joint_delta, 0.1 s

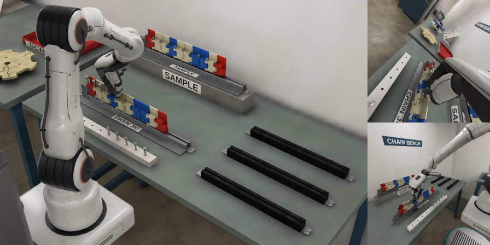R joints -23 9 118 43 42 -115, 507 314 117, 18 2 -98, 11 99 4, 0, tips 21 52 176, 23 82 178, 10 64 90, -14 61 79, -31 60 72. Torso joints 516. Base. Camera -471 -874 1097, 60 53 -60, 65 -76 -2

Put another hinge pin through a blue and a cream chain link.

R500495501495502505502t501498500i500502500m500499500r500500500l501499500 B500500500
